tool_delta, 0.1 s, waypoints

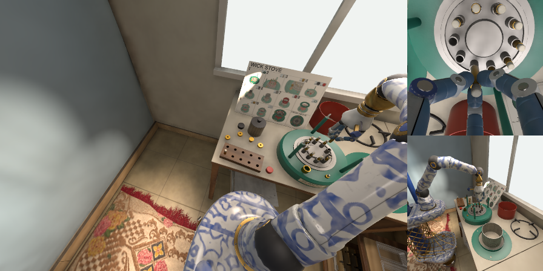R 567 533 376, 0 100 -1, -42 1 91, 7, tips 0 -10 146, 10 5 146, -11 6 146. Base. Camera 1520, 0 81 58, 100 0 0

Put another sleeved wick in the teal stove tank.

R483483521501499500493t500509495i487493492m513493492 B499500501
